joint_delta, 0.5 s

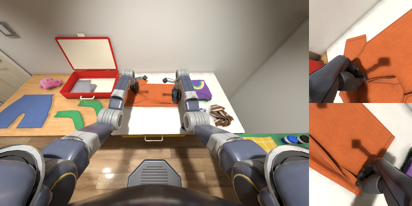R joints -6 53 3 37 -2 -89 4, 580 -153 786, -59 0 -81, 81 0 -59, 0, tips 16 45 124, 21 56 127, 2 51 125, -13 47 122, -28 49 109. L joints -4 55 -5 33 1 -62 7, 685 148 788, -20 0 -98, -98 0 20, 0, tips 12 -48 123, 21 -47 125, 4 -51 126, -12 -47 122, -27 -49 109. Torso joints 579. Base. Head 0 54. Camera 108 0 1429, 58 0 -82, 0 -100 0

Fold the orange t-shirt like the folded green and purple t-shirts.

R500501500498500502500500t505536479i499475488m503489494r500500500l500500500 L500502500493500505500500t508468481i497520489m501512493r500500500l500501500 B500500500 E501500
